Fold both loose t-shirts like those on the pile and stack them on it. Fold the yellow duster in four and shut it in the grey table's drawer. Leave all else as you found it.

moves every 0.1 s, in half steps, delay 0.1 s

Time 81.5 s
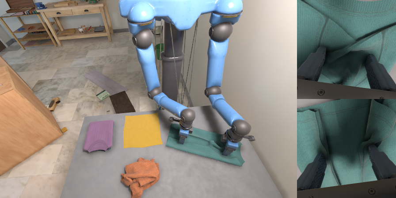C548 R541709356499600499537501593080e499671421 L599709333500600500464500407074e595667410

R509504525500526500500 L483504472499526501500
R506502524500526500500 L477502475499526501500
R506502524500526500500 L473502476499526499500
R504502523500526500500 L469502474499526499500
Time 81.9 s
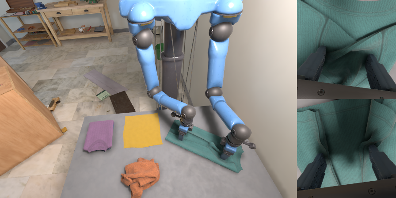C548 R543709361499600500554501584080e497672424 L595709328499600500446499416074e594664406

R502502523500526500500 L464502475500528500500
R500502521500528500500 L463504477500528500500
R499502520500528500500 L459502478500526500500
R499504520500526500500 L457502479500526500500
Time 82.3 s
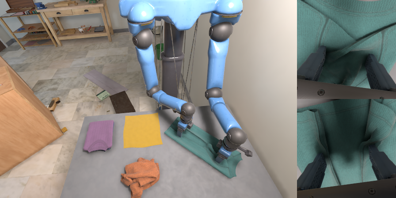C548 R543709366499600500570501571080e496673427 L588709322500600500430500428074e591662401

R498502518500526500500 L453502480500526500500
R498502515500526500500 L451504482500526500500
R498504515500526500500 L449502482499526501500
R498504515500526500500 L447502483499526501500
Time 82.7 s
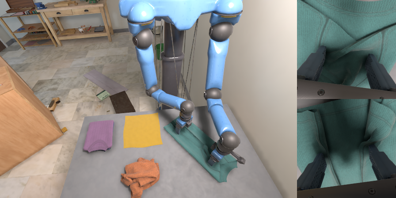C548 R543709370500600499583501556080e494673430 L578709318500600500418500443074e587659397

R496502514501526501500 L446502484500526500500
R497502511501526501500 L444504486501528501500
R498504510500526500500 L444502486501528501500
R500504508500526500500 L445502490500526500500
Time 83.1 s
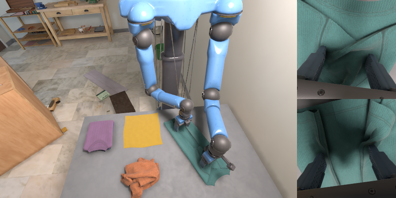C548 R542709372499600500592501539080e493674431 L566709315499600500408500461074e582655392

R501502507500528500500 L445504493500526500500
R504502507500528500500 L448502493500526500500
R507504505500526500500 L449502494499526501500
R508504503500526500500 L452504495499526501500
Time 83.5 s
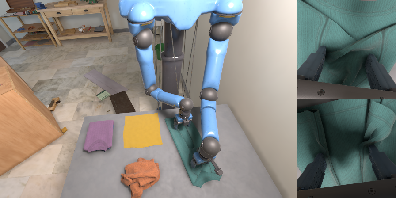C548 R542710374500600500598500520080e493674432 L555709313500600500402500480074e576652389

R508502503500522500500 L462502497500520500500
R507502502500514500500 L472504498500514500500
R504502499500508500500 L485504498500508500500
hold
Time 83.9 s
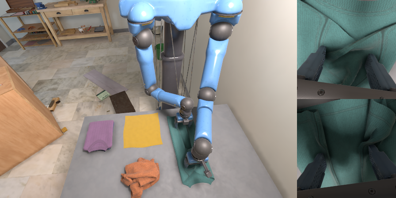C548 R544709375500600500600500507080e493674432 L548709312500600500400500493074e573649388

hold
hold
hold
R501488499494500500500 L500486500
R500476494487498501500 L500470500501498501500
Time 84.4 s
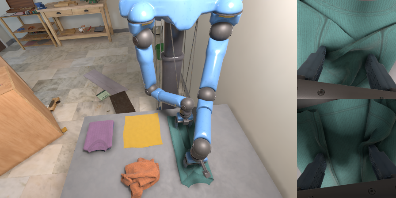C548 R544708374500600499600500506080e493674432 L547708312500600500400500494074e573649388

R495472488484488501500 L504466499501488501500
R488474481483478502460 L509468498503480500464
R480480469483476502460 L513474496503476500500
R475486458483476502460 L517478495504474502500
